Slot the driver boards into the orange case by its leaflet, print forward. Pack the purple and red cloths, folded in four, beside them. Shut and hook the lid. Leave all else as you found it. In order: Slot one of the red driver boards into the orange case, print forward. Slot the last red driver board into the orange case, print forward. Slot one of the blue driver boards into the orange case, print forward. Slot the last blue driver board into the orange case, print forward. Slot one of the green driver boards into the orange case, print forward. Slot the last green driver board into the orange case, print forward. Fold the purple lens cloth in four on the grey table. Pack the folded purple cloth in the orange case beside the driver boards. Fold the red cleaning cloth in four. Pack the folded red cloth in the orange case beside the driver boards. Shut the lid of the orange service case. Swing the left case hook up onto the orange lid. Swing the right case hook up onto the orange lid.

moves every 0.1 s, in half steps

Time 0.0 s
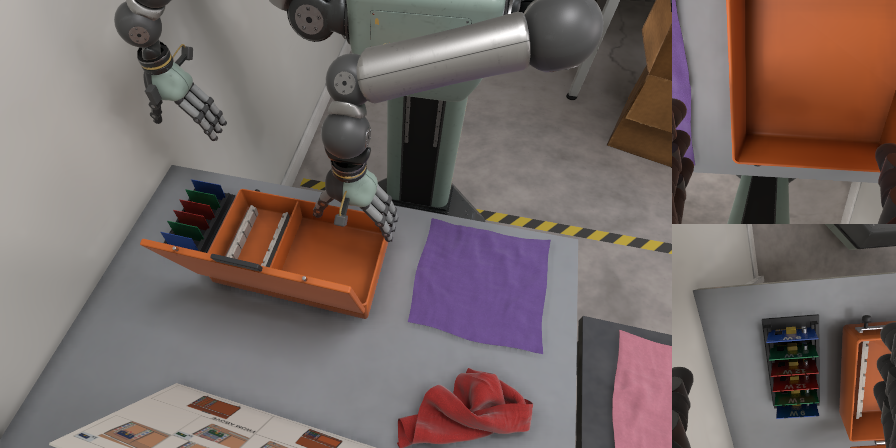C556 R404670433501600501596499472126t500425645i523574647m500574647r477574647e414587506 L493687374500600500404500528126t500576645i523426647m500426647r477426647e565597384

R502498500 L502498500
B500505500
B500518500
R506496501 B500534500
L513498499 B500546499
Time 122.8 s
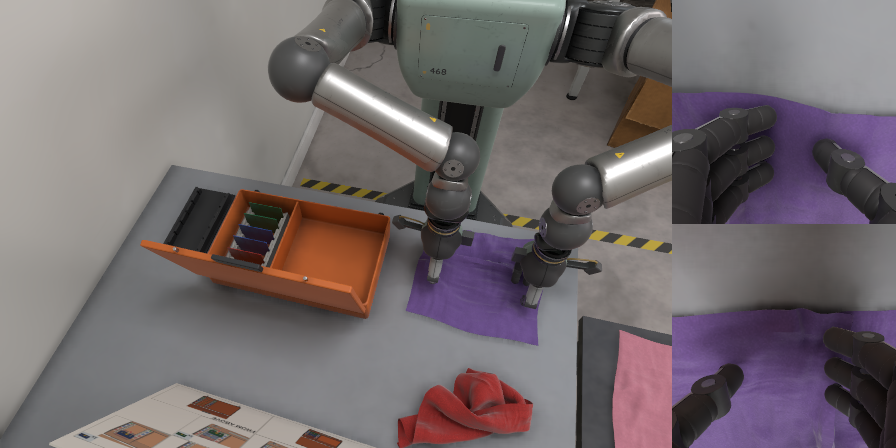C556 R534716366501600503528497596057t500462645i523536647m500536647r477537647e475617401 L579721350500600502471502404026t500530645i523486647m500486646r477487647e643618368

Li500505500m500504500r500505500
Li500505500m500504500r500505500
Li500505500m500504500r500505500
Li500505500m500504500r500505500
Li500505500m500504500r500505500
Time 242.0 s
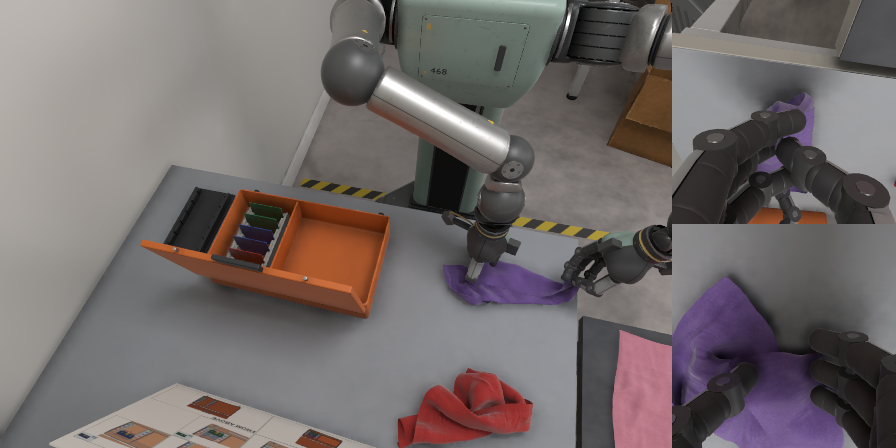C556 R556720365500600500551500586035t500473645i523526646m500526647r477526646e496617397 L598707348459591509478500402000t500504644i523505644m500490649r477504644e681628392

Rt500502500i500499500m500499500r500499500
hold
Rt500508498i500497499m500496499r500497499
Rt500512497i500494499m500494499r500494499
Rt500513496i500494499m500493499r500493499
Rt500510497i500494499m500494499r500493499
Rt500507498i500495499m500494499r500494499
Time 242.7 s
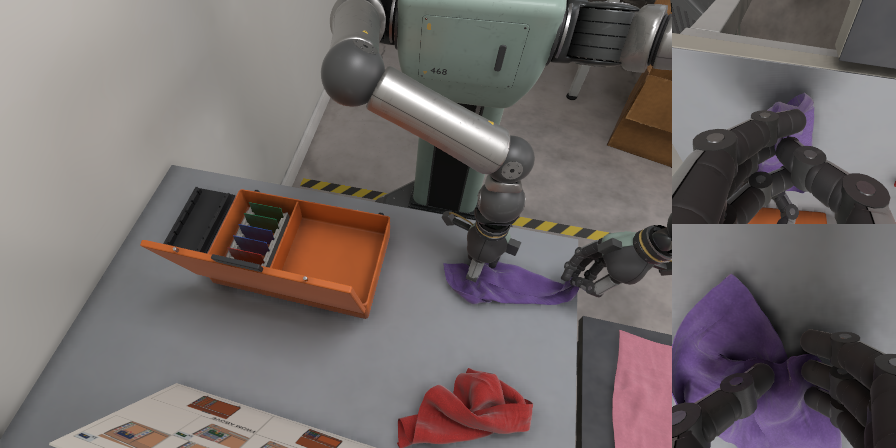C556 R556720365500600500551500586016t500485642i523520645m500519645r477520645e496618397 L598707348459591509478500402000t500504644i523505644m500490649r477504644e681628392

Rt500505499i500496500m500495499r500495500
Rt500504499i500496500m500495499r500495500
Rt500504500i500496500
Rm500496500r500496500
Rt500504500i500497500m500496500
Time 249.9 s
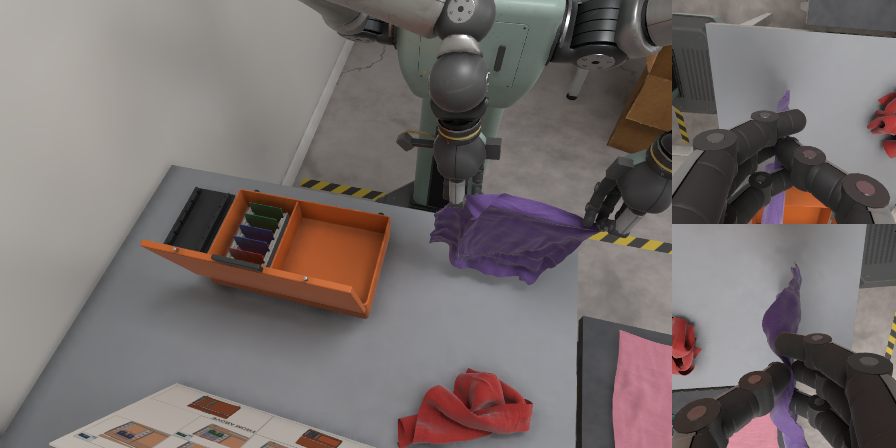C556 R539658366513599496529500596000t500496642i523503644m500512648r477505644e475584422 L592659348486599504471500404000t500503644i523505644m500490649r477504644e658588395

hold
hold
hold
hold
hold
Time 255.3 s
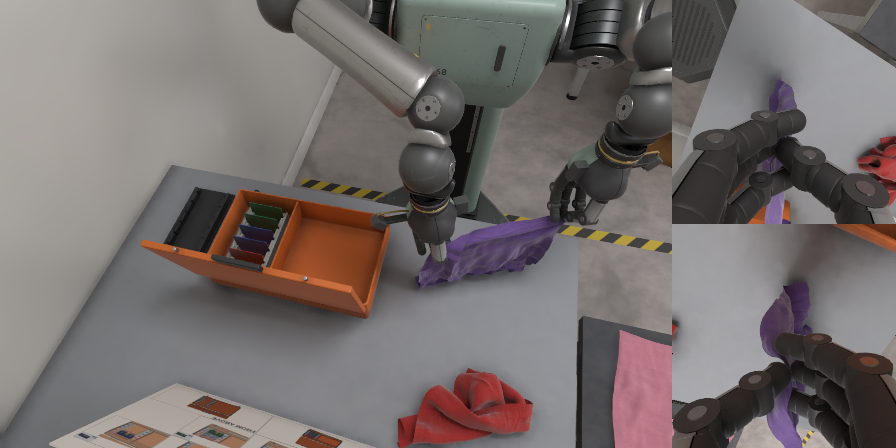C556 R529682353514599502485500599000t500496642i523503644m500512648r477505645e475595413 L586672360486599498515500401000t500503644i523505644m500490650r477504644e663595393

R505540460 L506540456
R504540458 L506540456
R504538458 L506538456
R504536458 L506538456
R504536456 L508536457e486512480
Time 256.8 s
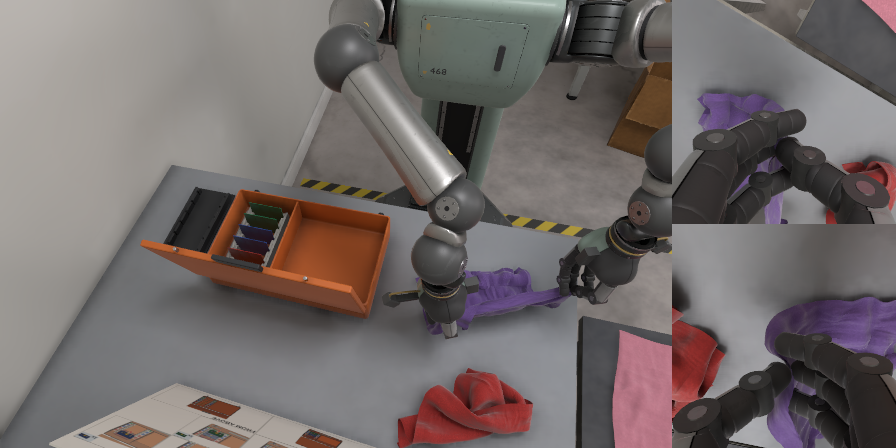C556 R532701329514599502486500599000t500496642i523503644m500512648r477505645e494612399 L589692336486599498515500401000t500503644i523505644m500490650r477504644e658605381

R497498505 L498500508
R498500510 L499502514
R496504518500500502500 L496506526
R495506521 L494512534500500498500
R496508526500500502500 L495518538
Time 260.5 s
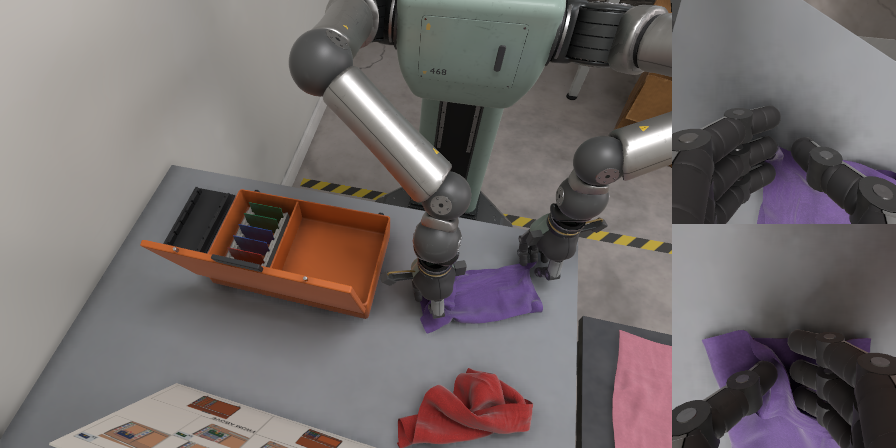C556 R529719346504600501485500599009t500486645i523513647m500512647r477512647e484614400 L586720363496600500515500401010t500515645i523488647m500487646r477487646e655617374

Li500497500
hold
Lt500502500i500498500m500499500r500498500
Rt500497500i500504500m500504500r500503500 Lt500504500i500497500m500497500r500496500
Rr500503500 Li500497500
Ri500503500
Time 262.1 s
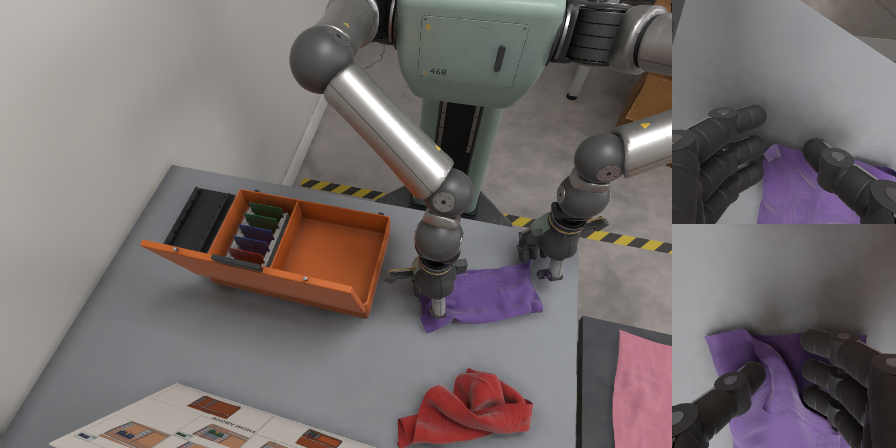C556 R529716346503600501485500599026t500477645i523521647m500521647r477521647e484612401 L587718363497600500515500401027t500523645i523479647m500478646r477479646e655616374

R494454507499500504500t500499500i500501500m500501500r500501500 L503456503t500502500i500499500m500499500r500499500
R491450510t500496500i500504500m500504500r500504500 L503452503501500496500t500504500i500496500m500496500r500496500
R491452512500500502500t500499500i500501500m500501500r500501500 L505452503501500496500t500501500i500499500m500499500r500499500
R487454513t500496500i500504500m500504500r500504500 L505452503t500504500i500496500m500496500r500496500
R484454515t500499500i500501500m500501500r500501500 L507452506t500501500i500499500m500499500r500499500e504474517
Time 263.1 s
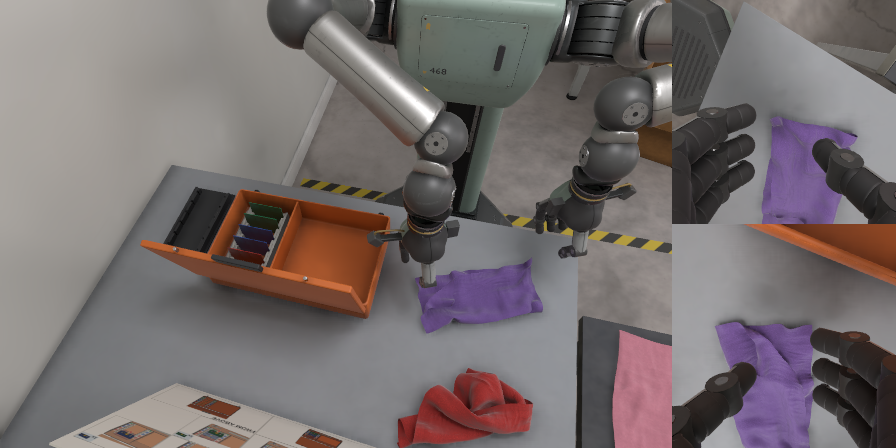C556 R523695353501600500485500599041t500470645i523528647m500529647r477529647e478598410 L590696364500600500515500401042t500530645i523471647m500471647r477471646e659605382

hold
hold
R499498504 L497498503
R499498504t500503499i500498500m500498499r500497499
R502502500500496500500t500507499i500495500m500494499r500493499
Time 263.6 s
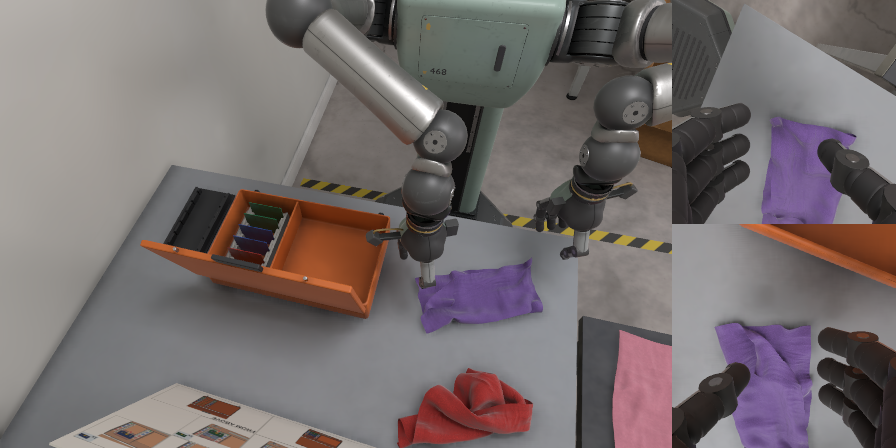C556 R523695353500600500485500599047t500467645i523532647m500531647r477532647e478598410 L590695364500600500515500401048t500533645i523468647m500468647r477468646e659605382

R507508497500492500500t500510500i500491500m500491500r500490500 L500498502
R515516495500484500500t500511500i500489500m500490500r500489500
R522524493500476502500t500502500i500499500m500499500r500499500
R525528491498474501500t500507498i500496499m500497499r500497499
R525526489498474500500t500502500i500498500m500498500r500497500
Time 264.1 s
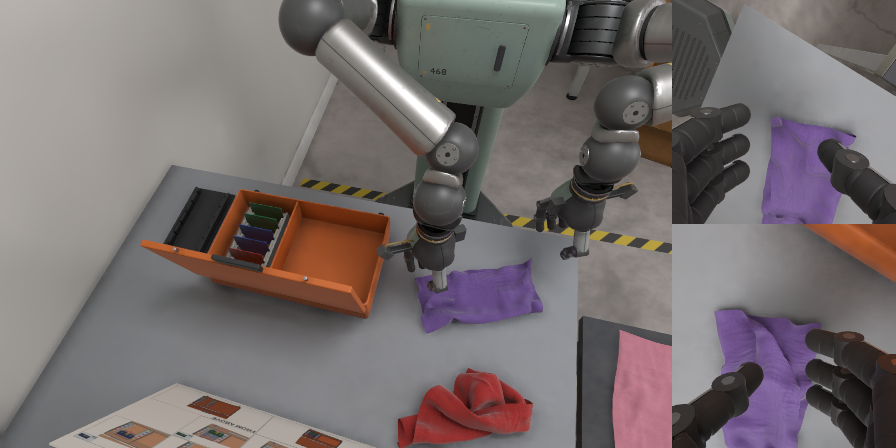C556 R527700351500600500469500595029t500476645i523524646m500523646r477523646e483600407 L590695364500600500515500401048t500533645i523468647m500468647r477468646e659605382

R525526489500472500500t500502500i500499500m500499500r500499500
R525526491500472500500t500505499i500497500m500498500r500497500
R525526491498474500500t500501500i500498500m500499500r500499500
R527526490498474500500t500502500i500499500r500498500
R525528491500474500500t500506498i500497499m500496499r500496499
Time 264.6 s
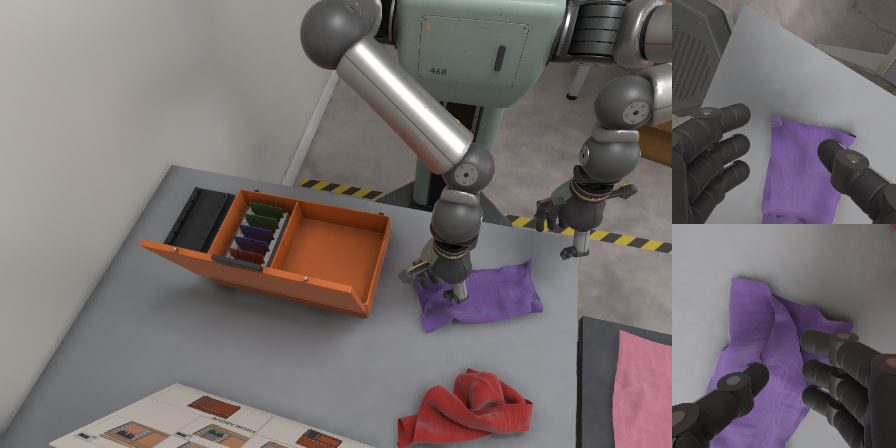C556 R534708347500600500446500584023t500480644i523520646m500521646r477519646e491605403 L590695364500600500515500401048t500533645i523468647m500468647r477468646e659605382

R523526491500474500500t500499500i500499500m500499500r500499500
R516518493498480500500t500498501
R511510496498488500500m500500501
R504504501
R501500502500498500500r500501500
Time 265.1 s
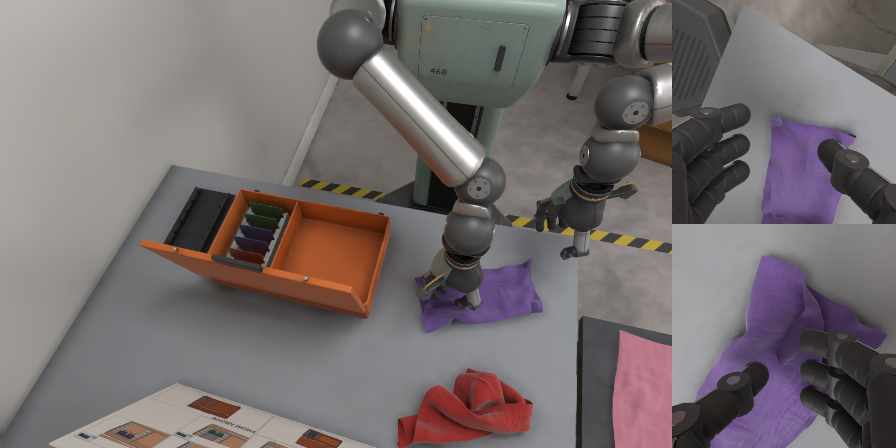C556 R539712345500600500434500575022t500480645i523519646m500519647r477518646e496607401 L590695364500600500515500401048t500533645i523468647m500468647r477468646e658605382

hold
hold
hold
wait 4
R498504501
R498510501
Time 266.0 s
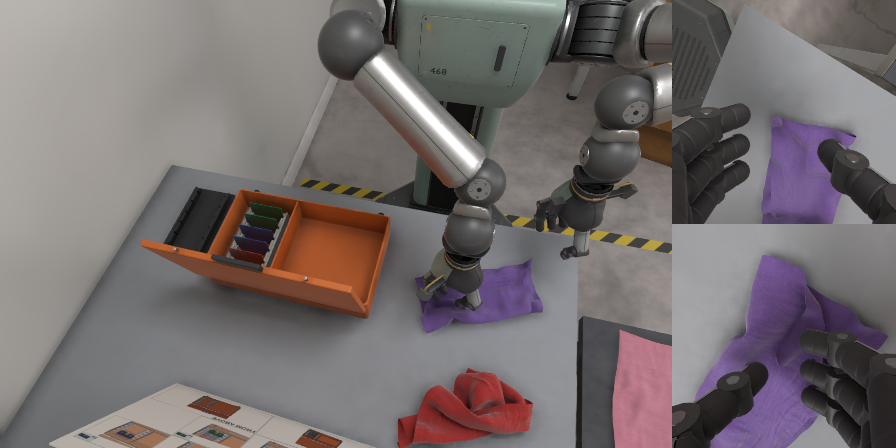C556 R539713345500600500434500575022t500480645i523519646m500519647r477519646e496608401 L590695364500600500515500401048t500533645i523468647m500468647r477468646e659605382

R498516501
R498518501
R497520503
R497520503
R497518503
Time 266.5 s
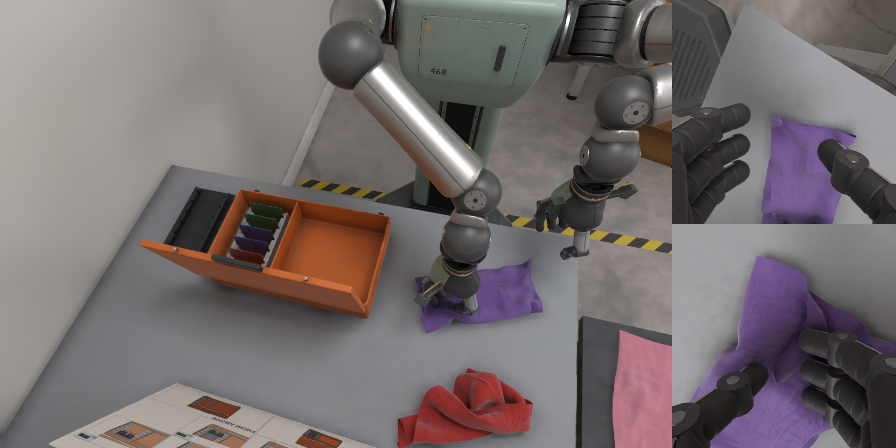C556 R538719345500600500434500575022t500480645i523519646m500519647r477519646e496611399 L590695364500600500515500401048t500533645i523468647m500468647r477468646e659605382

R498512501e494522492
R497506503
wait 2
R500498502
hold
Rt500502500i500498500m500498500r500498500
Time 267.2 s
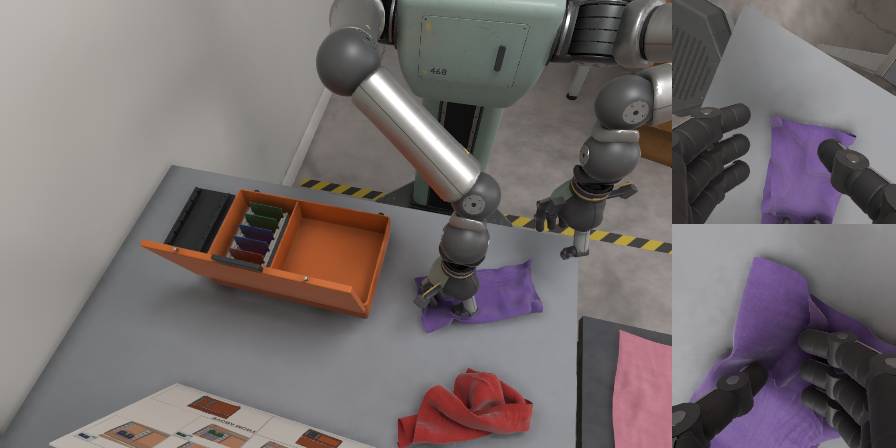C556 R538720345500600500434500575020t500480645i523519646m500518647r477518646e495613399 L590695364500600500515500401048t500533645i523468647m500468647r477468646e659605382

Rt500503499i500499500r500499500
Rt500508497i500497499m500496499r500497499
Rt500512496i500495499m500494498r500495499
Rt500511496i500494498m500494498r500494498
R500498500t500508497i500495499m500495499r500495499
R502498499t500506498i500496499m500496499r500496499
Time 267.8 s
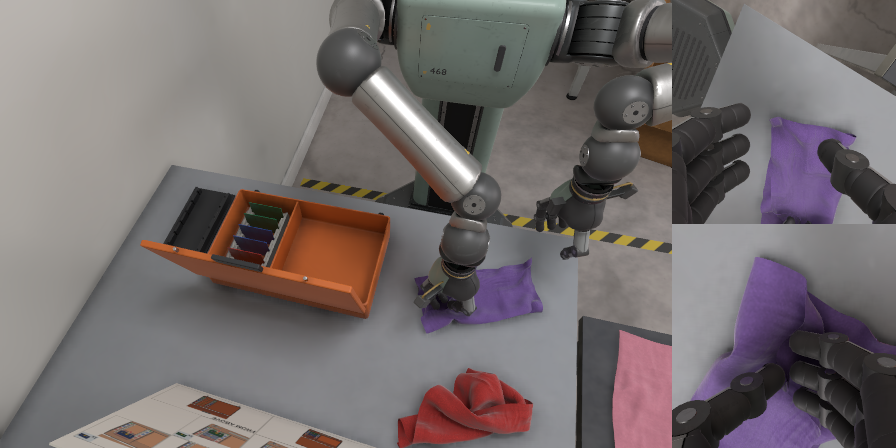C556 R538720345500600500434500575002t500492641i523512645m500511645r477512645e495613399 L590695364500600500515500401048t500533645i523468647m500468647r477468646e659605382

hold
R502498500i500497500m500497500r500497500
R502498499t500503500
Rm500496499
R500498498t500504499i500498500m500495499r500498500
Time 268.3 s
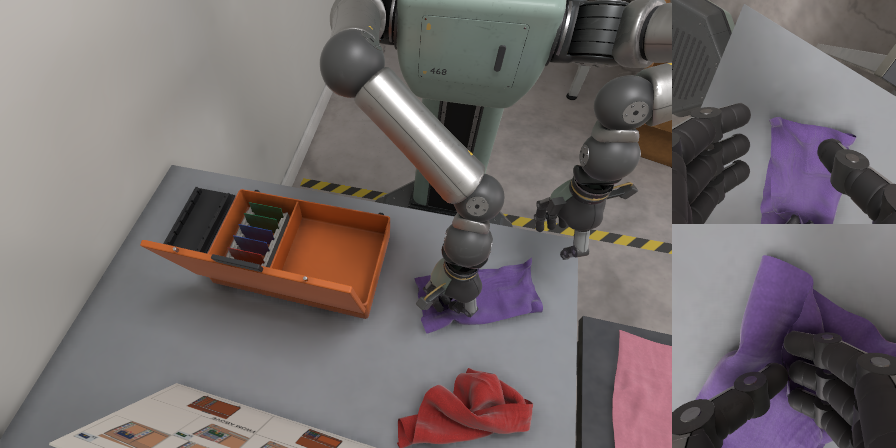C556 R539720344500600500434500575000t500494641i523509645m500511646r477509645e496614398 L590695364500600500515500401048t500533645i523468647m500468647r477468646e659605382

R500498498t500505499i500498500r500498500
R502500499m500494498
Rt500505498i500498500r500498500
R502498500t500506498i500498500m500493498r500498500
Rm500492498
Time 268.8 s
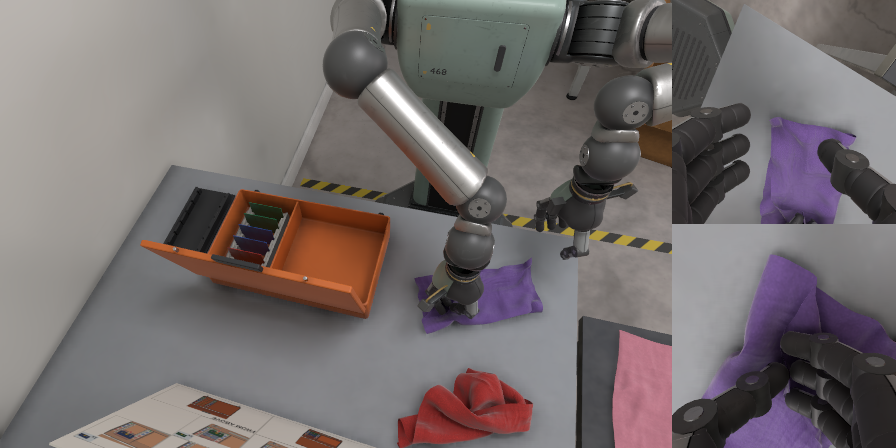C556 R540720343500600500434500575000t500494642i523507645m500512646r477507645e497614398 L590695364500600500515500401048t500533645i523468647m500468647r477468646e659605382

Ri500498500r500498500
Rt500506497m500491497r500498499
Rt500507497i500498499r500498499
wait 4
R497492503
R497484505
R493476511
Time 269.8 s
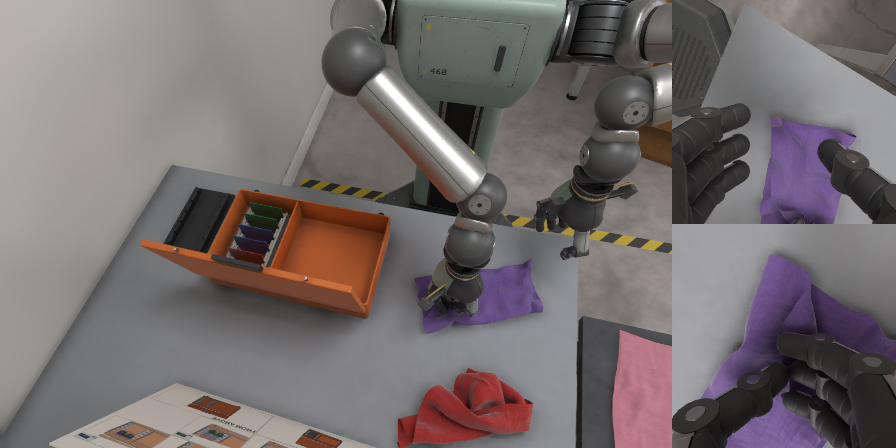C556 R540718344500600500434500575000t500495643i523505644m500512647r477505644e497613398 L590695364500600500515500401048t500533645i523468647m500468647r477468646e659605382

R486470515
R480476516500506500500
R477488519500510500500
R471494520500512500500
R466496521500514498500
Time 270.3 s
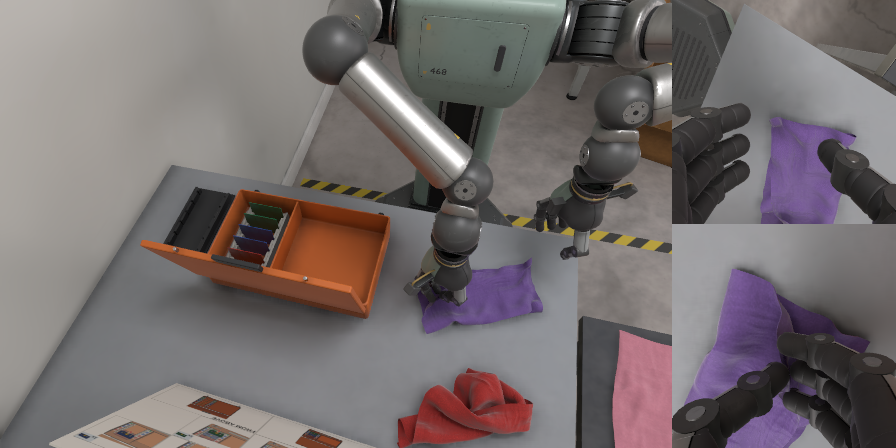C556 R534714348500600500439500579000t500495643i523505644m500512647r477505644e490609401 L590695364500600500515500401048t500533645i523468647m500468647r477468646e659605382

R466498521500516498500
R469498519500516500500
R474504516500514500500
R478508515500514500500
R480514514502514500500
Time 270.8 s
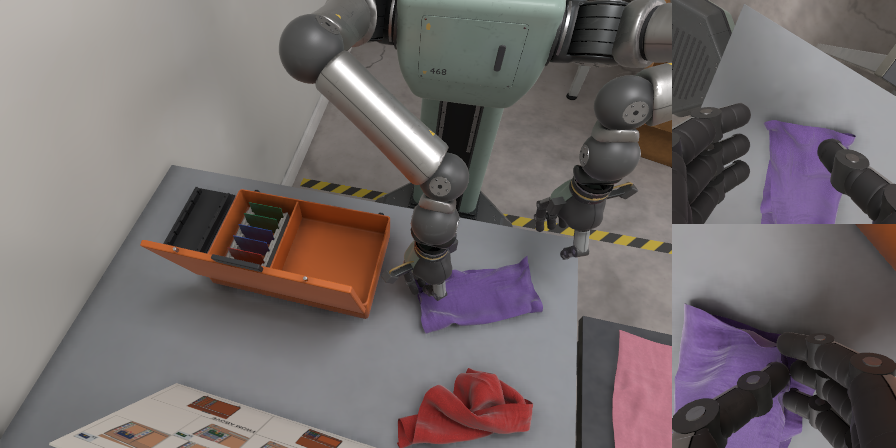C556 R526715352500600500451500587000t500495643i523505644m500512647r477505644e481609403 L590695364500600500515500401048t500533645i523468647m500468647r477468646e659605382

R483516510500514500500
R488516507500510500500
R493510504500506500500
hold
hold
R499498504
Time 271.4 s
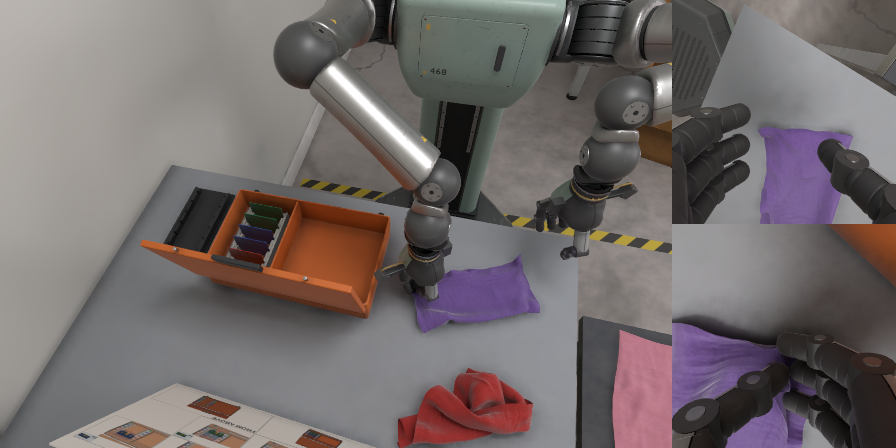C556 R524718353500600500457500590000t500495643i523505644m500512647r477505644e478612402 L590695364500600500515500401048t500533645i523468647m500468647r477468646e659605382

hold
hold
hold
R501502502t500506497m500491497r500499500
R505504503t500502499i500502501m500494498r500502501
R505504503t500493501i500507502m500500499r500507502
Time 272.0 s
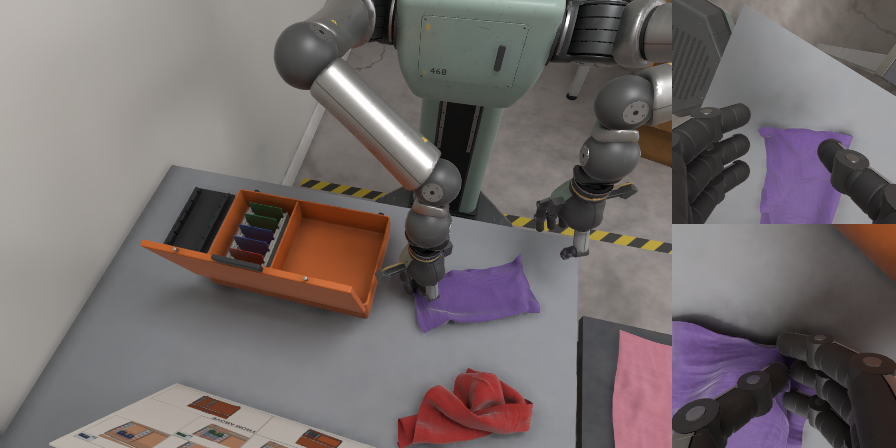C556 R525719353500600500457500590000t500494643i523505644m500512647r477505644e479612402 L590695364500600500515500401048t500533645i523468647m500468647r477468646e659605382

Rt500490502i500509502m500502499r500509502
Rt500489503i500507502m500503500
Rt500493502
Rt500497501
Rt500498500i500502500m500502500r500502500
Rt500497500i500504500m500503500r500503500
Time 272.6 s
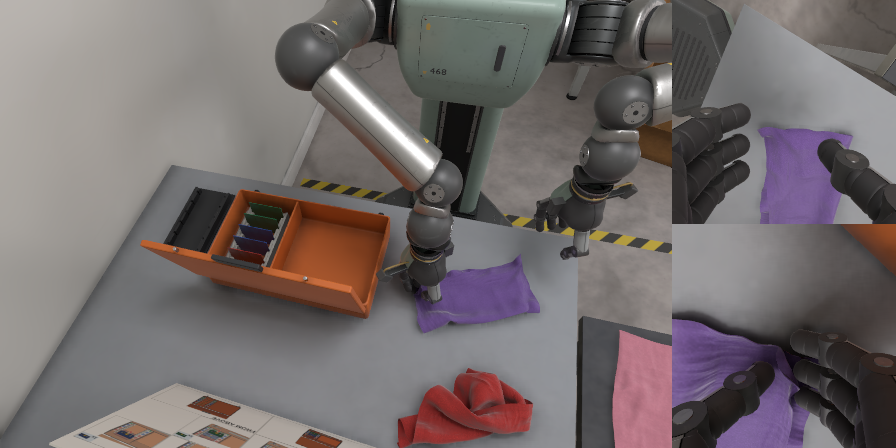C556 R525719353500600500457500590013t500484645i523514647m500515647r477514646e479612402 L590695364500600500515500401048t500533645i523468647m500468647r477468646e659605382

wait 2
Rm500501500r500502500
Rt500497500i500502500m500502500r500503500
Rt500498500
Rt500498500
R500496502i500501500m500501500
R500488502t500497500i500502500m500503500r500502500
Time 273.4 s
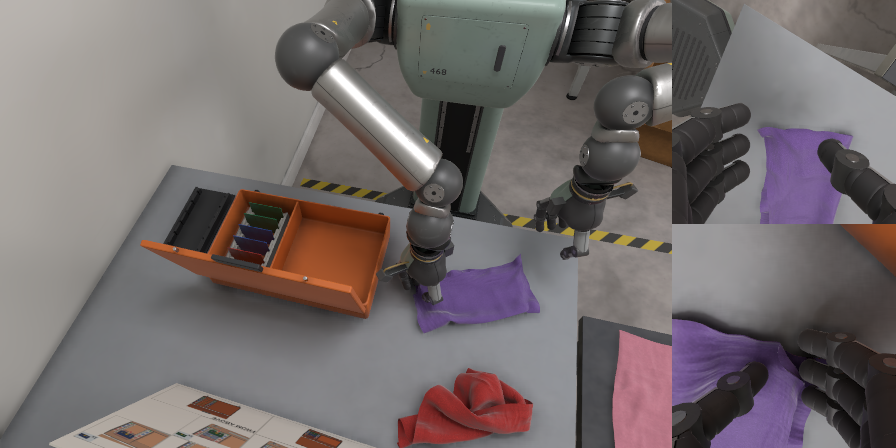C556 R525719353500600500457500590022t500479645i523519647m500519647r477519647e479612402 L590695364500600500515500401048t500533645i523468647m500468647r477468646e659605382

R500476500t500499500m500502500r500501500
R502462500500502500500t500496500i500504500m500504500r500504500
R504454499500506500500t500499500i500501500m500501500r500501500
R505454497500512500500t500496500i500504500m500504500r500504500
R508456494500518500500t500499500i500501500m500501500r500501500e513480505
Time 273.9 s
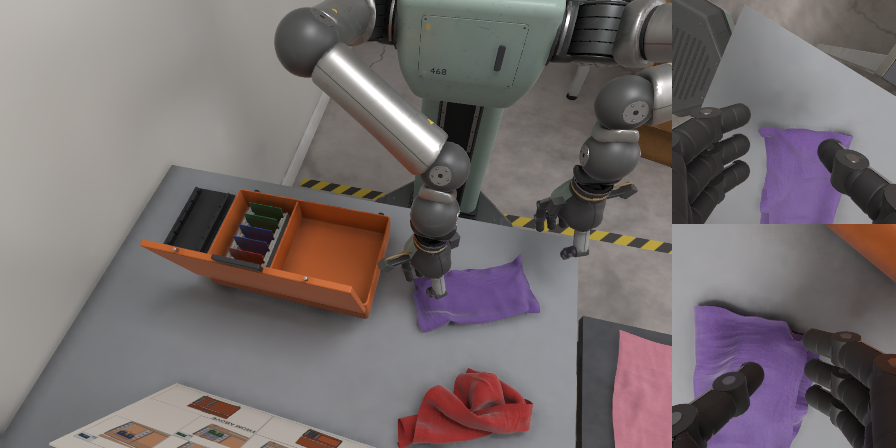C556 R527709352500600500463500593029t500476645i523523647m500523647r477523647e479607404 L590695364500600500515500401048t500533645i523468647m500468647r477468646e659605382

R510460492500522500500t500495500i500504500m500504500r500504500e518484502
R511466488500522500500t500499500i500501500m500501500r500501500
R513470487500520500500t500496500i500504500m500504500r500504500
R513474487500520500500t500499500i500501500m500501500r500501500
R511482488500516500500t500496500i500504500m500504500r500504500
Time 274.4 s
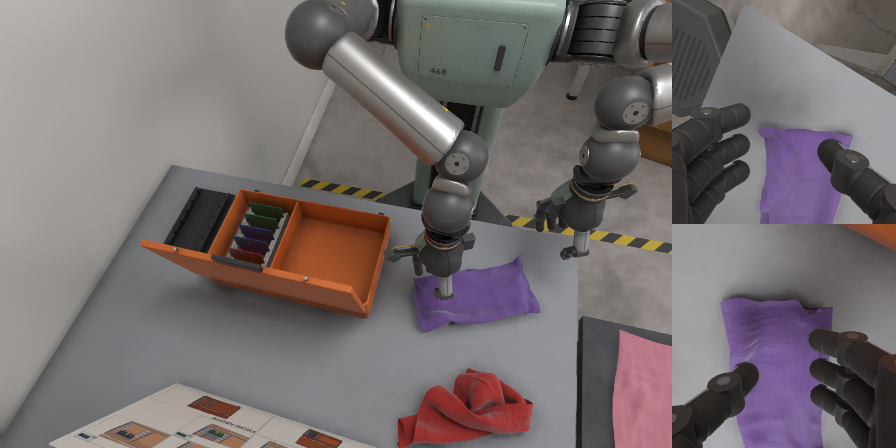C556 R530701348500600500482500598036t500473645i523526647m500526647r477526647e484604404 L590695364500600500515500401048t500533645i523468647m500468647r477468646e659605382

R508490494500510500500t500494500i500505500m500505500r500505500
R502494499500506500500
hold
hold
hold
hold
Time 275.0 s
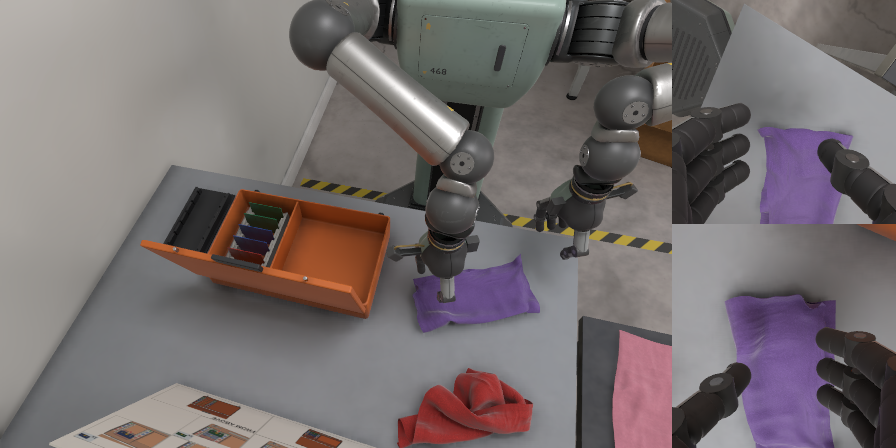C556 R531700348500600500486500599046t500467645i523531647m500531647r477531647e486604404 L590695364500600500515500401048t500533645i523468647m500468647r477468646e659605382

R500500502 Le502516492
Le504532484
Le504538482
Le504534484
R499498504t500499500i500502500m500502500r500502500 Lt500502500i500498500m500498500r500498500
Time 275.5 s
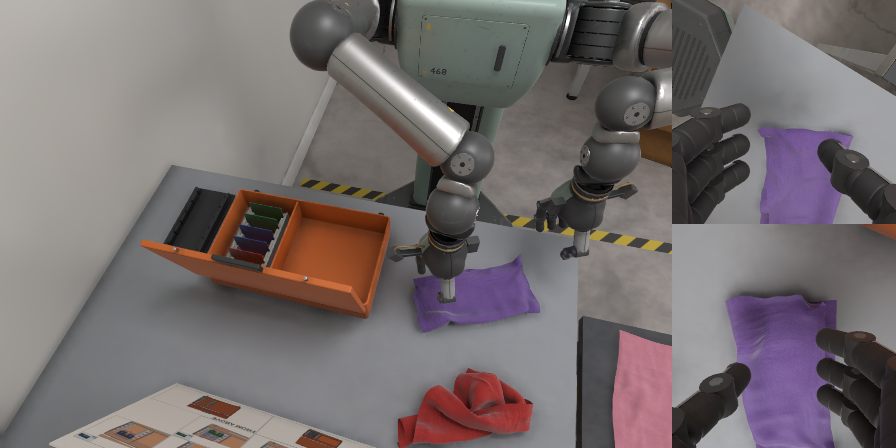C556 R531700347500600500485500599046t500467645i523531647m500531647r477531647e486605404 L590695364500600500515500401048t500533645i523468647m500468647r477468646e660612379

R499498506498502500500t500496500i500504500m500504500r500504500 L496498501500502500500t500503500i500497500m500497500r500497500
R501498506498504500500i500504500 L495498497500506500500
R502498509500508500500 L493498494500510500500
R503498513500514500500 L490498489498514500500
R502498517500518500500 L487500485498518500500t500501500
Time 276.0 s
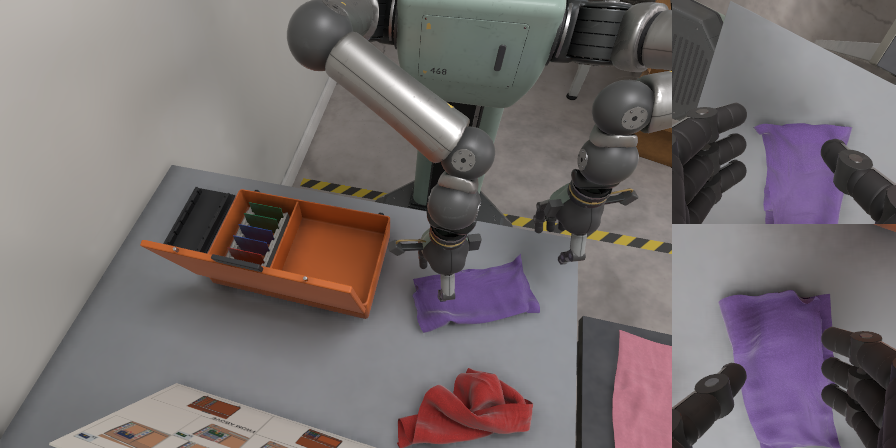C556 R532700349500600500493500600053t500464645i523534647m500534647r477534647e485605404 L589695361500600500506500400053t500536645i523466647m500465647r477466646e658612378

R503498521500522498500 L484500482500522500500
R505498522500526498500 L480500479500526500500
R507500524500528500500 L479500477500530500500
R509498525500530500500 L477502476500532500500
R509498525500530500500 L477502476500532500500e472492489
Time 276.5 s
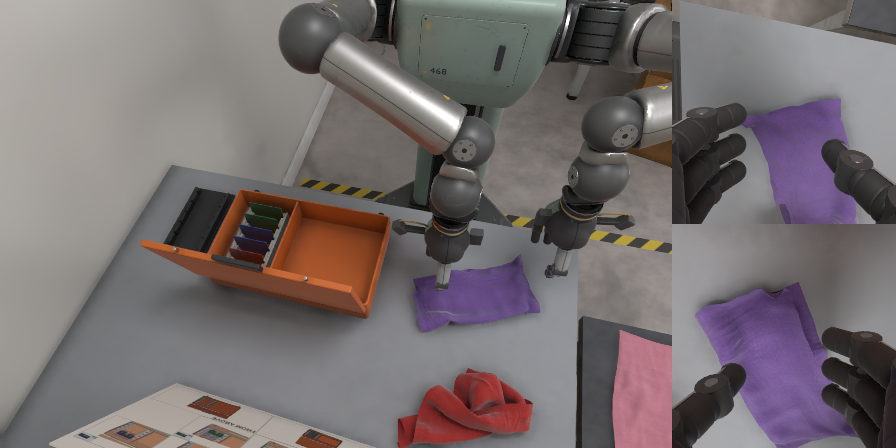C556 R534700355500600500519500598053t500464645i523535647m500535647r477534647e481606404 L583696354500600501479501402053t500536645i523466647m500465647r477466646e652612374

R509498523500530498500 L476504478500532500500
R507500522502530499500 L474502480498532501500
R508498520502532500500 L473504482498532501500
R508498518500530500500 L475504482500530500500
R508498518500530500500e500498500 L475504484500532500500
